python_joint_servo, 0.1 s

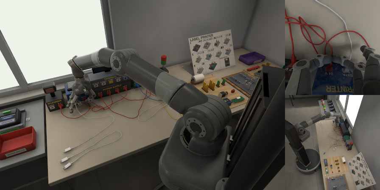R joints 20 76 14 41 -32 75 -90, 798 -172 33, 3 7 -100, 53 84 7, 0, tips 0 -13 159, 30 94 176, 0 7 161, -30 102 174. Torso joints 797. Base. Camera 54 460 816, 35 -69 -63, -90 -44 -2
arm.servo_j([0.343, 1.320, 0.249, 0.713, -0.556, 1.312, -1.570])
arm.gripper.move(0.000)
arm.move_thumb(0.000, -0.013, 0.159)
arm.move_index(0.030, 0.094, 0.176)
arm.move_middle(0.000, 0.007, 0.161)
arm.move_ring(-0.030, 0.102, 0.174)
torso.move(0.797)
base.move(0.000, 0.000, 0.000)

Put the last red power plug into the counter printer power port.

arm.servo_j([0.338, 1.355, 0.243, 0.632, -0.568, 1.355, -1.602])
arm.move_thumb(0.000, -0.007, 0.155)
arm.move_middle(0.000, -0.002, 0.155)
arm.move_ring(-0.030, 0.108, 0.170)
